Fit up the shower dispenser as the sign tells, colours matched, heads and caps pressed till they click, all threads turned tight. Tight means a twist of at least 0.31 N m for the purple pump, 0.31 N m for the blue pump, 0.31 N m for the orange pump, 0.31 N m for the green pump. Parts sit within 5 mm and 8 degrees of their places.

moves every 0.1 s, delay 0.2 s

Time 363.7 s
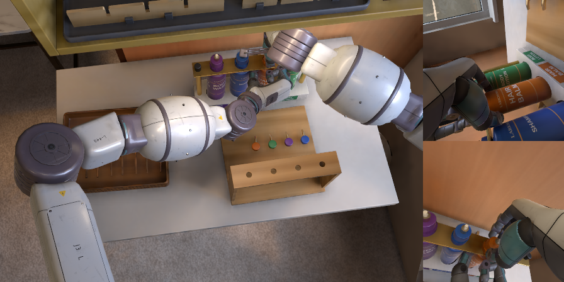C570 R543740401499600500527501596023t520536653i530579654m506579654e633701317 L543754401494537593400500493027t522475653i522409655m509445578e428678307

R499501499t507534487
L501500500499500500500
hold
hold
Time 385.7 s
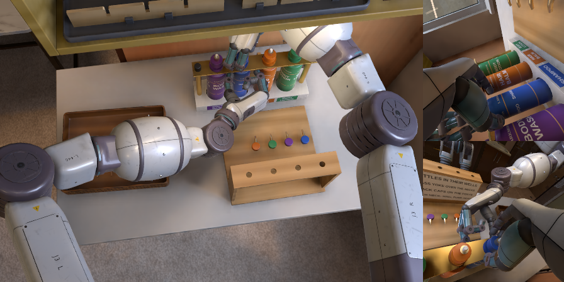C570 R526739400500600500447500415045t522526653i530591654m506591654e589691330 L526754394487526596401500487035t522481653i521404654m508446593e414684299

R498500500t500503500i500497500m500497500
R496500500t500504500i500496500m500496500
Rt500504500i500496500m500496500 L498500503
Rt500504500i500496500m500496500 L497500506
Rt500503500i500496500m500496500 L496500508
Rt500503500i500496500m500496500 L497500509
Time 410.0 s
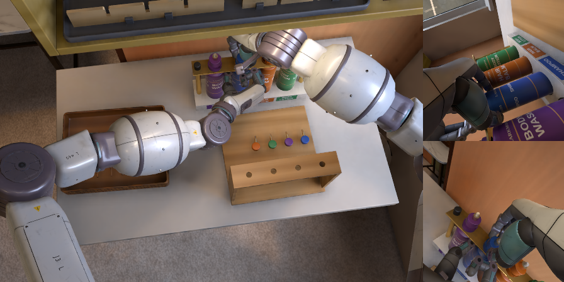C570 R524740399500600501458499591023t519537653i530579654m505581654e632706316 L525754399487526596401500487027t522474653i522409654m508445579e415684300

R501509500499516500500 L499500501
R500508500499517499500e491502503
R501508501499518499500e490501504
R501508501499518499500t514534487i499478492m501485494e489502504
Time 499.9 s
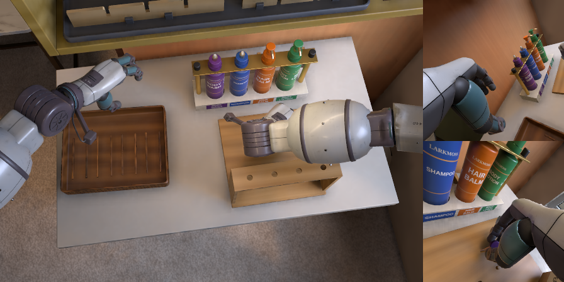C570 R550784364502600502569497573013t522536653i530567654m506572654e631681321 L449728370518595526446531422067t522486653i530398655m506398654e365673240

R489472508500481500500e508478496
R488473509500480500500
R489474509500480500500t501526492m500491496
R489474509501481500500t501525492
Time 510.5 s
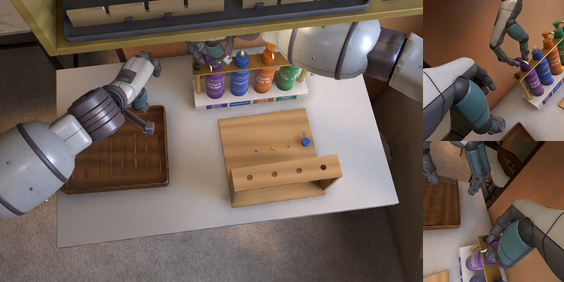C570 R500734389512599495415513550012t521537652i530566653m506572654e613652326 L461725370510597522471524407067t522486653i530398655m506398654e369675249

R501513450489501482500t504530489i499484493m501489495e475484502 L473506499505518499500
R501516453489501482500t505534487i499481491m501488494e470487503 L481505499504513499500
R500523455489501481500 L489504500503509499500
R499536461489501482500t505536487i500479491m501485494 L495504501
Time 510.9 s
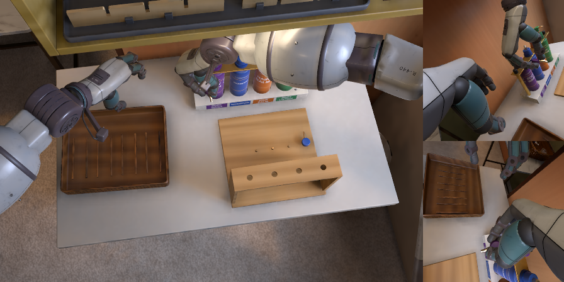C570 R500738371532594484420535548012t521537652i529566653m506572654e607647326 L451727370516596525451529418067t522486653i530398655m506398654e366675242

R497546470489502484500t505536486e462517508
R497556483491502488500e463528509 L499501501500500500500
R496558496493502492500t503530489i495486494m500488495e468539509 L500500500
R495559505496501495500t502526492i494490496m500490496e480554508
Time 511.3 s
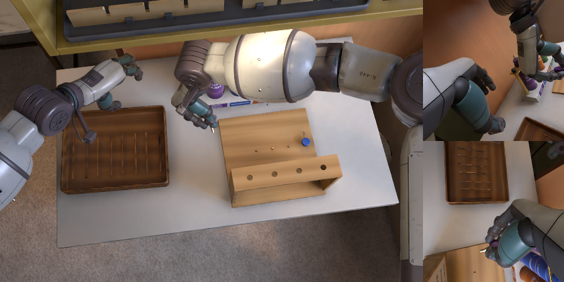C570 R501753356551580470432559543009t522537653i535563653m506571654e593648328 L449728370518595525446531421067t522486653i530398655m506398654e365676240

R495555510497501497500t503528491i495488495m501489495 L501500500
R496543509t503531489i498484493m501488495
R498527507t504534486i498481491m501487493
R499514502500500500500t505536485m501486493
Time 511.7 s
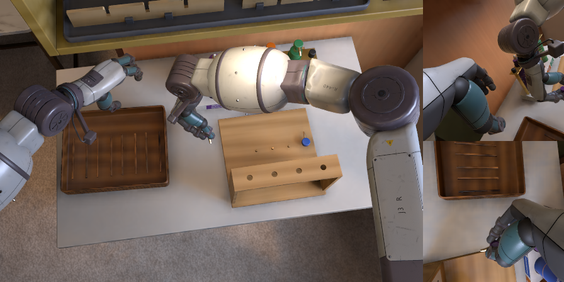C570 R499775358556575464437567540010t522537653i531565654m505571654e583667332 L449728370517595526446531421067t522486653i530398655m506398654e365676240

R500506500t504530489i499484493m502488495
Rt506525491i502486494m503489495
R500500501i502486494
hold
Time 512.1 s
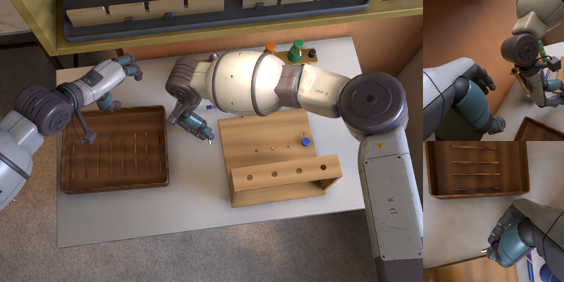C570 R498780359556574464437567539010t520538653i529566654m505572655e580673332 L449728370518595526446531421067t522486653i530398655m506398654e365676240

hold
hold
R500505500
R500511500
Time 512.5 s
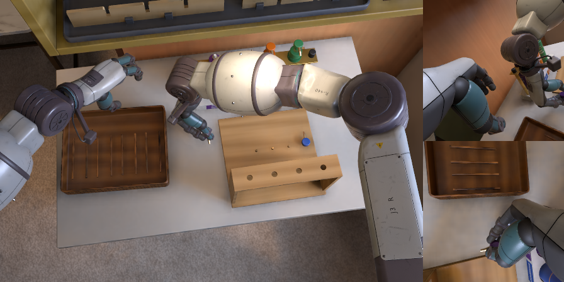C570 R498780359556574464437567540010t521537653i531565654m505571655e580673332 L449728370518595526446531421067t522486653i530398655m506398654e365676240

R501517499
R501518500e499508499
R501515500e499506499
R500510500e499504499
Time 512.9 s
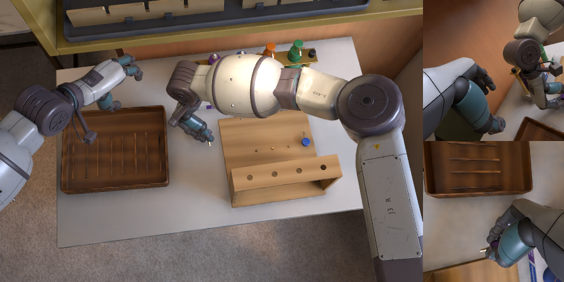C570 R499786359556574464437567540010t521537653i531565654m505571655e580677332 L449728370518595526446531421067t522486653i530398655m506398654e365676240

R499505500e500501499
hold
Rt503528490m501488494
R500501500t504531489i498485493m501487494
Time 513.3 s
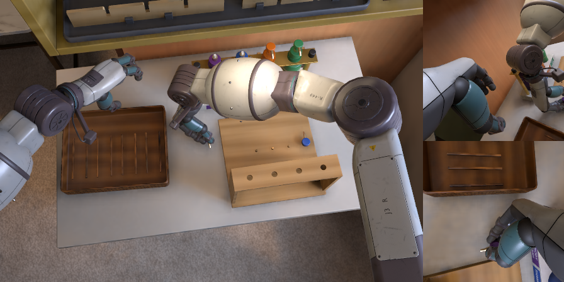C570 R499788359556575464437567540010t522537653i531565654m505571654e579678331 L449728370518595526446531421067t522486653i530398655m506398654e365676240

R500501500500500500500t504534487i498482492m501486493
R499499500t502518495i499491496m501493497
R499497501t501500500i502499500m501500500
R498496502t501499500i502500500m501500500
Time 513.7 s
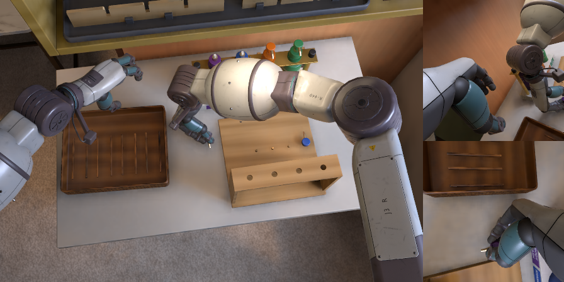C570 R498788359556575465437566540010t520538653i528566654m504571655e579678332 L449728370518595526446531421067t522486653i530398655m506398654e365676240

Ri501501500m501501500
Rt501500500
Rt501499500i500502500m500501499
R497499501t502495500i500506500m500504499
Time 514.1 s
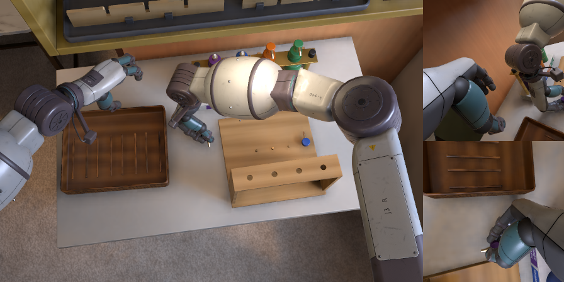C570 R498787360556575464437567540014t520535653i531566654m505573655e579678332 L449728370518595526446531421067t522486653i530398655m506398654e365676240

R492497505t501493500i500516500m501511499
R488490508t500493500i500522500m501513499
R488479508t500497500i499521500m501511499
R494472506500496502500t500500501i498515500
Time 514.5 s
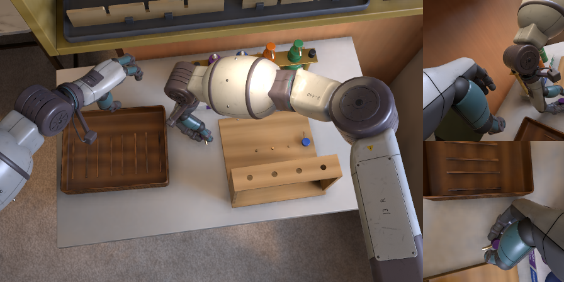C570 R495786361556575464437567540033t521529653i531580653m505586655e576678331 L449728370517595526446531421067t522486653i530398655m506398654e365676240

R503472503499490505500t500502500i498509500e514485501
R511480500498485508500t500503500i498504501m502497499e523490501
R515487500497483509500i498501501m502495499
R516494499497482509500i498498501m502493499
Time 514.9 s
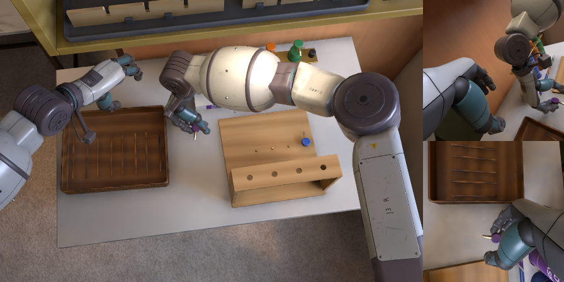C570 R495775363556578470429563531043t522530653i530594653m505593654e580673332 L449728370518595526446531421067t522486653i530398655m506398654e365676240

R516497499497482508500i499497501m501493499
R516495499497483508500i499497501m501493499
R517494499497483508500i499497501
R520496498497482508500m501495499e528505497
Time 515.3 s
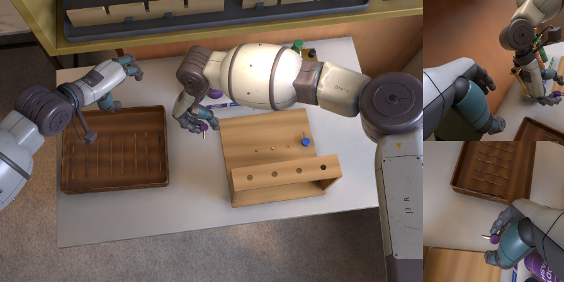C570 R501773363552583481416554509037t522531653i530589655m506587654e592675331 L449728370518595526446531421067t522486653i530398655m506398654e365676240

R523496498497482508500i499499500e529505496
R526496498497482508500e531506495
R529496497496483508500i499500500e534508493
R535498496496483508500e536508492
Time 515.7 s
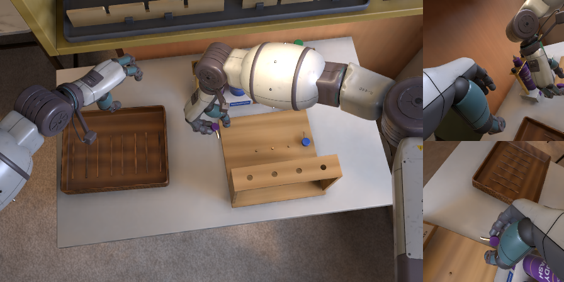C570 R510771363545589491411544485033t522531653i529585655m506584654e604677330 L449728370518595526446531422067t522486653i530398655m506398654e365676240

R541498495497483508500e541508489
R546500495497482508500e543509487
R548500494497482508500i500501500m501499499e542509485
R548501494496482508500e540508484
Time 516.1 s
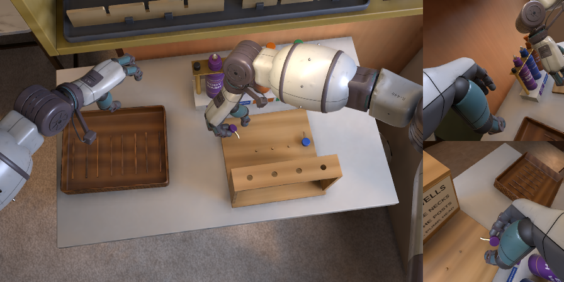C570 R525771361536593497413532462033t522531653i529585655m506584654e621680325 L449728370518595526446531422067t522486653i530398655m506398654e365676240

R547500495496482508500m501499500e537507483
R545502495496482508500m501499500e533508484
R544502496497483508500e530507484
R542504495496483507500m501499500e526508485
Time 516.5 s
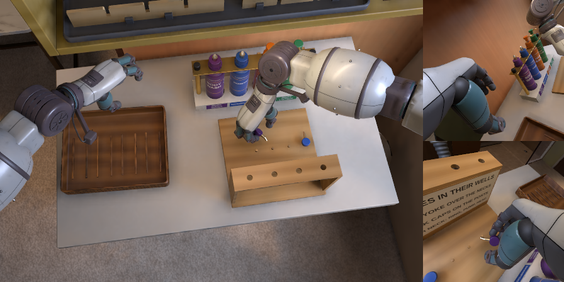C570 R542771359526597501421521442033t522531653i530585654m506585654e633683320 L449728370518595526446531421067t522486653i530398655m506398654e365676240

R541504496496482507500e523507486
R539505496496482508500e520507487
R538505497497482508500m500500499e518506488
R535505497497482507500e515506489
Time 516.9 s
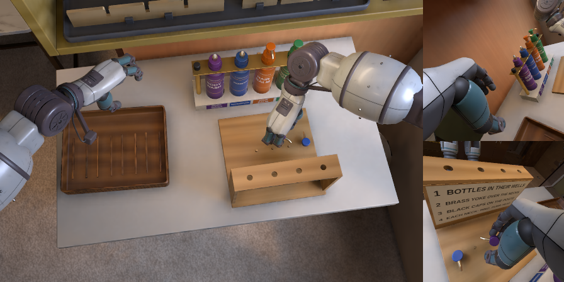C570 R560773357512599501439508421033t522531653i530585654m506585655e647686312 L449728370518595526446531421067t522486653i530398655m506398654e365676240

R533507497497483507500i499501501e512506491
R528506498497486506500e508505494
R520505499498490504500e505503496
R511503499498494502500i499500500m501499500
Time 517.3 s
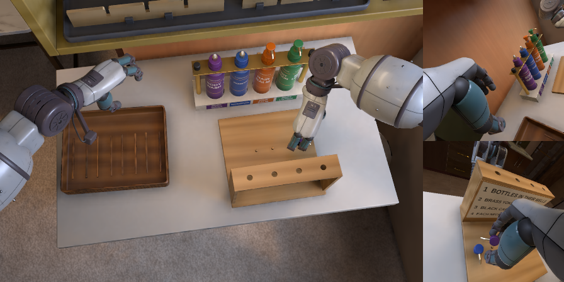C570 R572775356502600499456500410034t522531653i530586655m506586654e652688309 L449728370518595526446531421067t522486653i530398655m506398654e365676240

R505501500499497500500
hold
Rm501498500
Ri499500499
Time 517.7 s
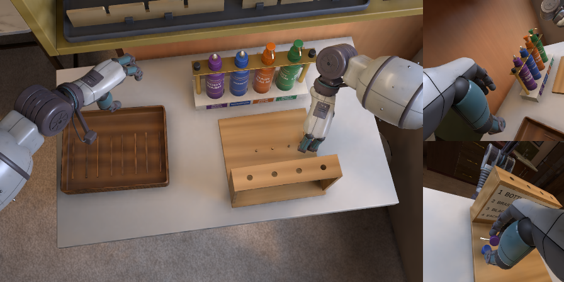C570 R576776355499600497463497407034t522531653i530585655m506586655e653689307 L449728370518595526446531421067t522486653i530398655m506398654e365676240

hold
hold
Rm500499499
R501500500
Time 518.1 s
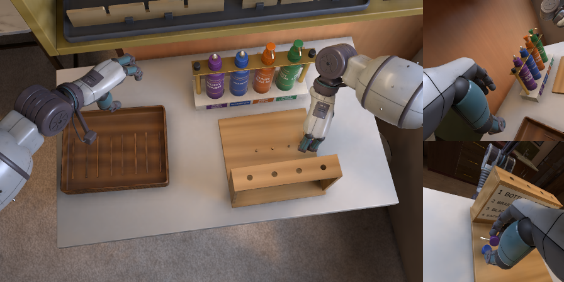C570 R576776356499600497463497407033t522531653i530585654m506585655e653689307 L449728370518595526446531421067t522486653i530398655m506398654e365676240

R505499503502500499500m500500499
R510499506505500499500
R515498509508500498500
R518498510509500497500i499500501
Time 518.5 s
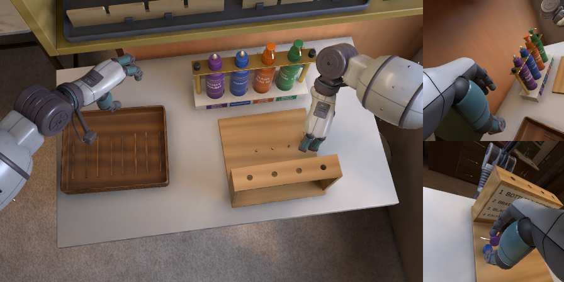C570 R577776356500600499463499407033t522531653i530585654m506585654e654689307 L449728370518595526446531421067t522486653i530398655m506398654e365676240

R519497511509500496500m501500500
R520498511509500496500e510490493
R520500512510500496500
R520502512510501496500
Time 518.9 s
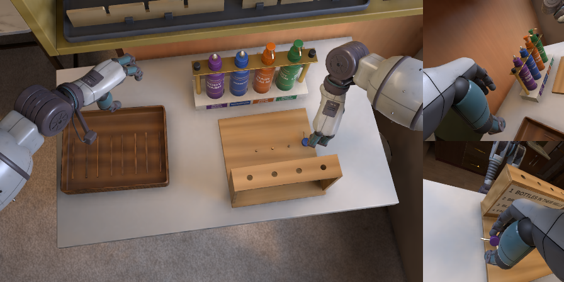C570 R586775362505599513464514408034t522531653i529585655m506586654e659686303 L449728370518595526446531421067t522486653i530398655m506398654e365676240

R520505511510501495500i500500499
R518506511511500495500
R518508510511500496500
R517509510510500496500
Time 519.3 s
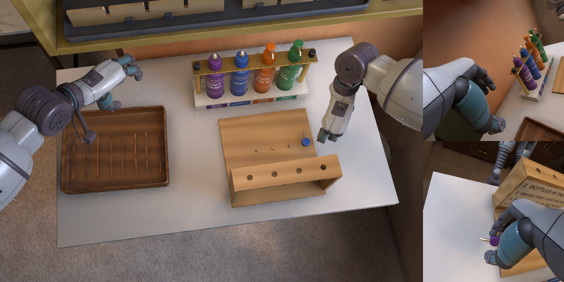C570 R593776366510596525464527411034t522531653i530585654m506586654e662684301 L449728370518595526446531421067t522486653i530398655m506398654e365676240

R517510509510500496500e508497493
R516510509510500496500i500500501
R515511508509500497500
R512512507507500497500
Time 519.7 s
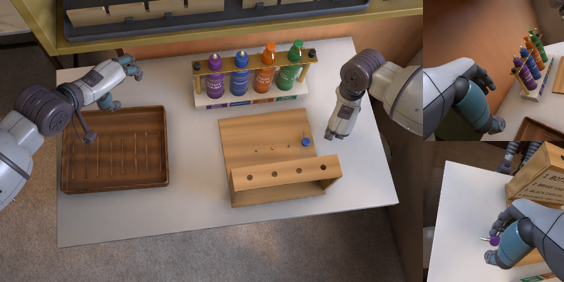C570 R601780372516590540466543416034t522531653i530585654m506585654e667683297 L449728370518595526446531421067t522486653i530398655m506398654e365676240

R508513505505500498500i499500500
R504511502
R501507500m500499500
R500502500
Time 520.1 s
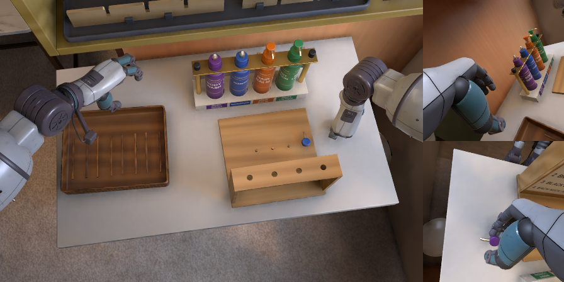C570 R605785374519587546468550420034t522531653i530585655m506586654e668685296 L449728370518595526446531421067t522486653i530398655m506398654e365676240

hold
Rm501499500
hold
hold
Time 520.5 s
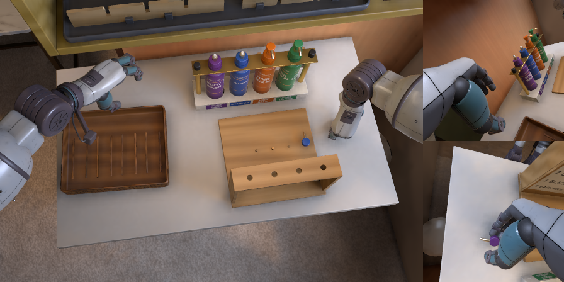C570 R605786374519587546468550420034t522531653i530585655m506585655e668685296 L449728370518595526446531421067t522486653i530398655m506398654e365676240

Ri499500499
R500501500
R500503500
R500504500
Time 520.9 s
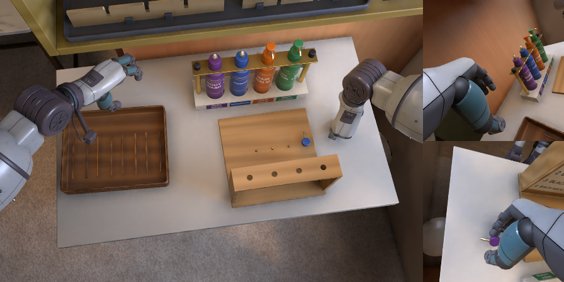C570 R605786374519587546468550420033t522531653i530585654m506585655e668685296 L449728370518595526446531421067t522486653i530398655m506398654e365676240

R500503500m500500499
hold
Ri500501501
hold
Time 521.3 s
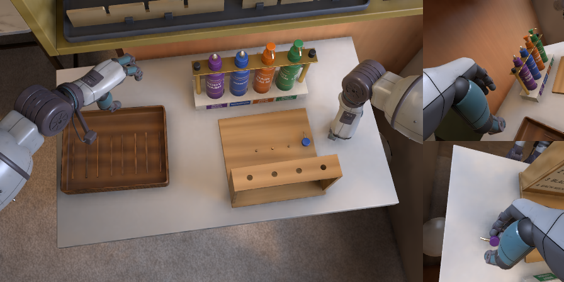C570 R605787374519587546468550420033t522531653i529585654m506585654e667686296 L449728370518595526446531421067t522486653i530398655m506398654e365676240

hold
hold
Ri500508500
Ri500512500
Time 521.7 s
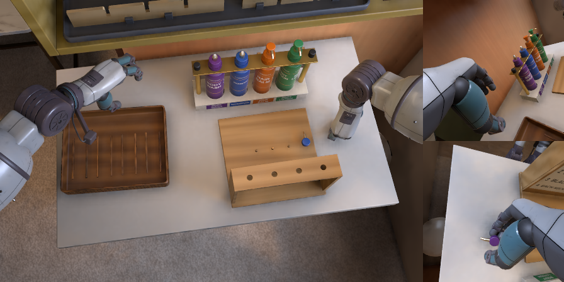C570 R605787374519587546468550420034t522531653i530586655m506586654e667686296 L449728370518595526446531421067t522486653i530398655m506398654e365676240

Ri499512499
Ri499512499
hold
Ri501507501
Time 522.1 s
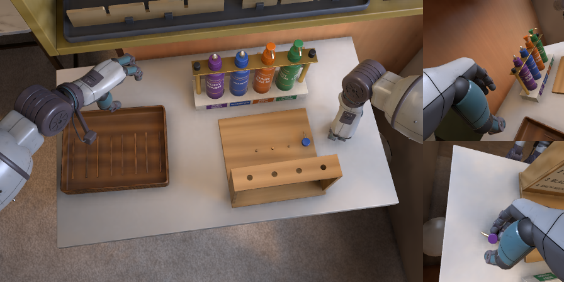C570 R605787374519587546468550420038t522531653i529595654m506585654e667686296 L449728370518595526446531421067t522486653i530398655m506398654e365676240

Ri501500502
Ri502494502
Ri501491502
Ri501491501
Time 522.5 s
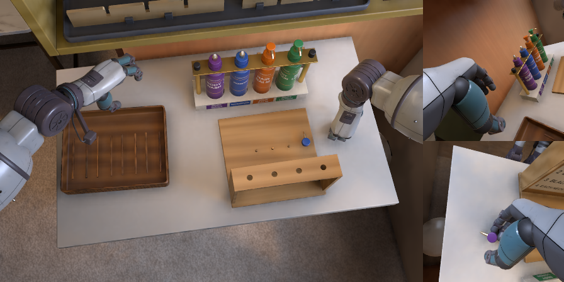C570 R604786374519587546468550420039t522531653i530596655m506585654e667686296 L449728370518595526446531421067t522486653i530398655m506398654e365676240

Ri499495500
Ri499502499
Ri499505499
Ri500506499
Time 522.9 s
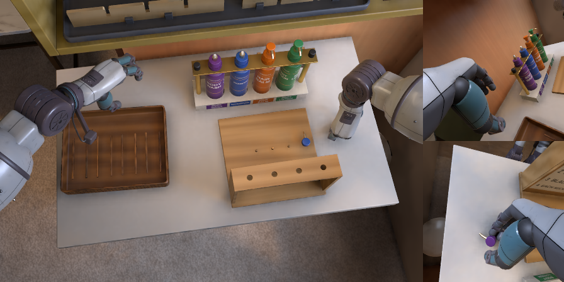C570 R605787374519587546468550420035t522531653i530587656m506585654e667686296 L449728370518595526446531421067t522486653i530398655m506398654e365676240

hold
Ri500503500
Ri500504500
Ri500506500
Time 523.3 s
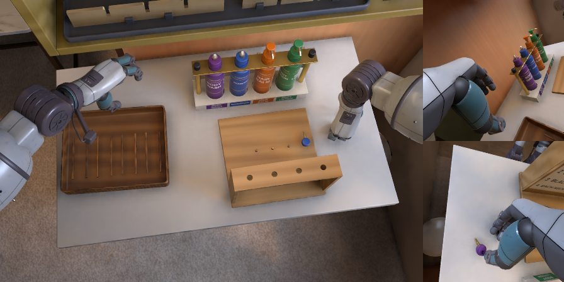C570 R605787374519587546468550420037t522531653i530592655m506585654e667686296 L449728370518595526446531421067t522486653i530398655m506398654e365676240

R500500500t500499500i500498500m500501501
R500497500i500495500
R500492500
R500486500i500495500
R500482500
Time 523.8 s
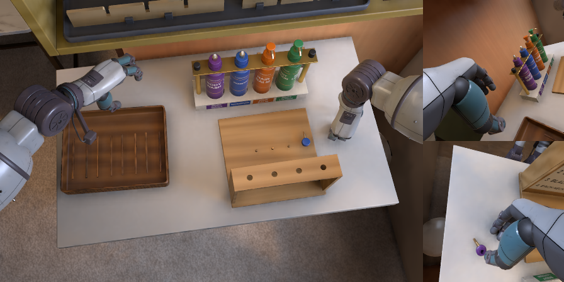C570 R605786374519587546468550420037t521530653i530590655m506586655e668685295 L449728370518595526446531421067t522486653i530398655m506398654e365676240

R500483500e502491499
R499487500i500499500
R499493500
hold
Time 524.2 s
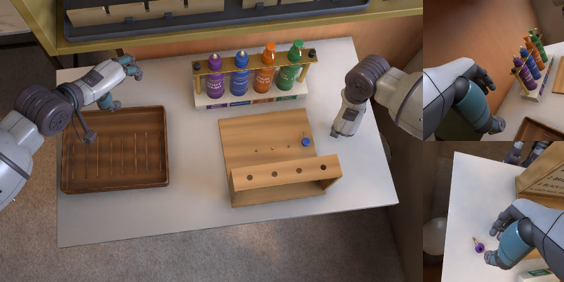C570 R605779374519586547468550420036t521530653i530587655m506586655e669682295 L449728370518595526446531421067t522486653i530398655m506398654e365676240

hold
R500500500
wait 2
Rt500497500i500503500m500503500
Rt500493500i500506500m500506500
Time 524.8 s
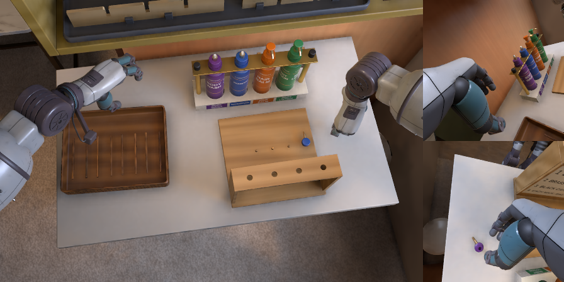C570 R604778374519587546468550420036t521530653i530586655m506586655e669682295 L449728370518595526446531421067t522486653i530398655m506398654e365676240

Rt500490500i500509500m500509500
Rt500489500i500510500m500510500
Rt500489500i500511500m500511500
Rt500489500i500511500m500511500
Rt500489500i500511500m500511500
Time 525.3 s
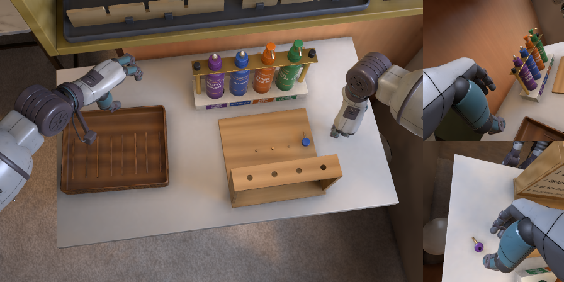C570 R604778374519587546468550420058t521519653i530597655m506597655e669682295 L449728370518595526446531421067t522486653i530398655m506398654e365676240

Rt500489500i500511500m500511500
Rt500489500i500511500m500511500
Rt500489500i500510500m500511500
Rt500489500i500510500m500511500
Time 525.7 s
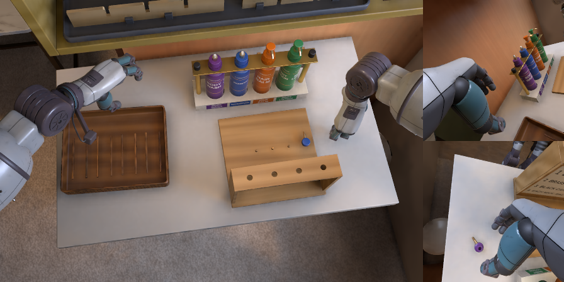C570 R604778374519587546468550420086t521505653i530612655m506612655e669682295 L449728370518595526446531421067t522486653i530398655m506398654e365676240

Rt500489499m500510499
Rt500491498i500509498m500510499
Ri500506499
Rm500503500
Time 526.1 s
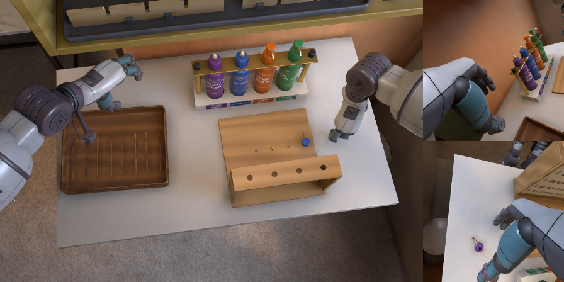C570 R604778374519587546468550420114t521490653i530624655m506625655e669682295 L449728370518595526446531421067t522486653i530398655m506398654e365676240

hold
Rt501504501i500496501m500499500
R497499499499500501500t500510502i500493501m500495500
R493498496496500501500t500513501i500491500m500492500
